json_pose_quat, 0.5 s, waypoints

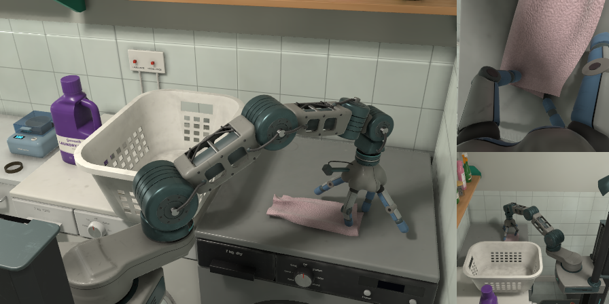R 520 -488 21, -6 3 -100, 91 -41 -7, 67, tips 0 -43 157, 124 0 138, 0 43 158, -124 0 138. Camera -530 -492 811, 81 28 -51, 31 -95 -3
{"arm": {"position": [0.520, -0.488, 0.021], "rotation": [0.029, -0.840, -0.542, 0.016], "gripper": 0.067, "thumb": [0.000, -0.043, 0.157], "index": [0.124, 0.000, 0.138], "middle": [0.000, 0.043, 0.158], "ring": [-0.124, 0.000, 0.138]}}

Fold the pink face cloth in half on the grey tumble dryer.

{"arm": {"position": [0.503, -0.490, 0.019], "rotation": [0.014, -0.782, -0.623, 0.008], "gripper": 0.068, "thumb": [0.000, -0.045, 0.158], "middle": [0.000, 0.043, 0.157], "ring": [-0.125, 0.000, 0.138]}}
